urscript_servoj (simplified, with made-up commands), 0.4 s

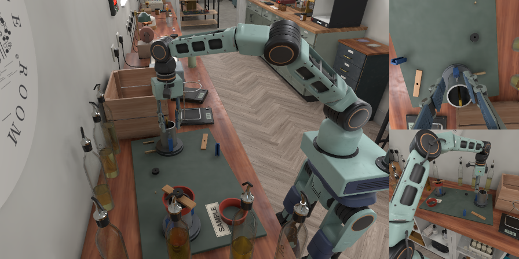R joints -7 43 -39 66 26 78 49, 612 -147 156, 1 0 -100, 98 21 1, 43. Torso joints 444. Base. Camera 629 699 691, -10 -83 -56, -99 15 -3
servoj([-0.1188, 0.7512, -0.6785, 1.1587, 0.4573, 1.3655, 0.8465])
rq_move(176)
set_torso([0.444])
set_base([0.000, 0.000, 0.0000])

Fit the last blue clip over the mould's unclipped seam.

servoj([-0.1351, 0.6401, -0.6206, 1.3405, 0.3743, 1.2765, 0.3404])
